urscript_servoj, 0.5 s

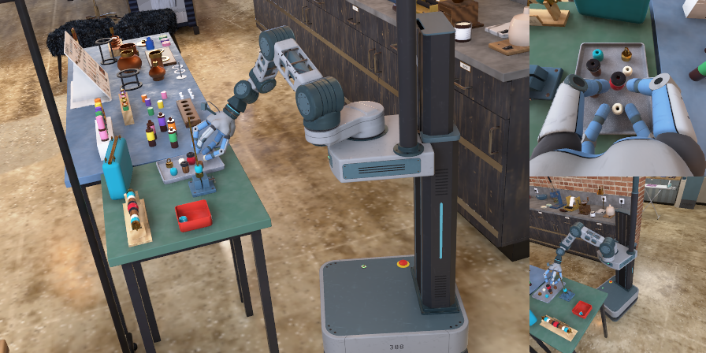R joints -39 99 55 92 -49 16 76, 625 -147 49, 69 27 -67, -19 -83 -52, 45, tips 0 -31 157, 33 0 157, 0 32 157, -33 0 157. Torso joints 572. Base. Camera 173 1872 1013, 10 -87 -47, -99 -5 -12
servoj([-0.6832, 1.7202, 0.9635, 1.5999, -0.8601, 0.2735, 1.3246])
rq_move(184)
set_thumb([0.000, -0.031, 0.157])
set_index([0.033, 0.000, 0.157])
set_middle([0.000, 0.032, 0.157])
set_ring([-0.033, 0.000, 0.157])
set_torso([0.572])
set_base([0.000, 0.000, 0.0000])

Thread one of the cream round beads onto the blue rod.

servoj([-0.6739, 1.7127, 0.9987, 1.5936, -0.8544, 0.2553, 1.2998])
rq_move(208)
set_thumb([0.000, -0.024, 0.156])
set_index([0.023, 0.000, 0.155])
set_middle([0.000, 0.022, 0.156])
set_ring([-0.023, 0.000, 0.156])
set_base([0.000, 0.000, -0.0002])
